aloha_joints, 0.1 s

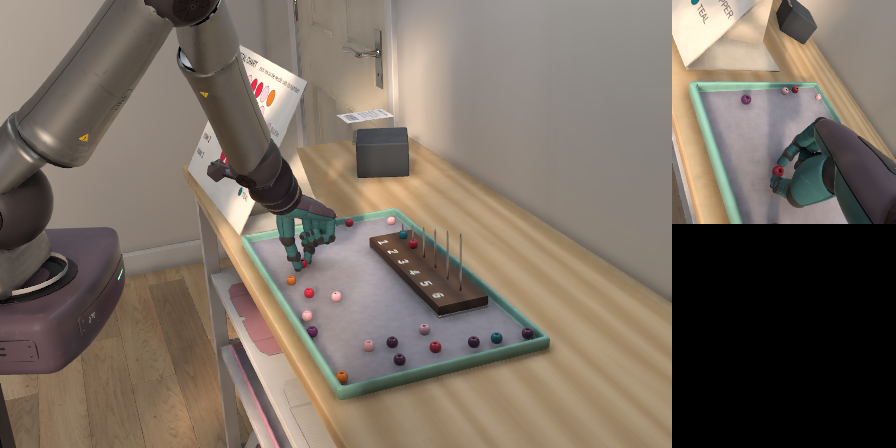R joints 3 45 46 121 47 -14 -84, 385 307 21, 0 0 -100, 52 85 0, 3, tips 15 33 124, 16 60 125, 6 43 73, -10 40 65, -21 39 59. Torso joints 690. Camera 521 -921 598, -6 92 -39, 100 4 -5
[0.051, 0.779, 0.798, 2.115, 0.820, -0.240, -1.461, 0.03, 0.015, 0.033, 0.124, 0.016, 0.060, 0.125, 0.006, 0.043, 0.073, -0.010, 0.040, 0.065, -0.021, 0.039, 0.059, 0.690]

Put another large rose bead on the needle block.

[0.038, 0.748, 0.780, 2.111, 0.845, -0.211, -1.466, 0.00, 0.016, 0.044, 0.121, 0.017, 0.052, 0.123, 0.006, 0.043, 0.071, -0.010, 0.040, 0.062, -0.020, 0.039, 0.056, 0.690]
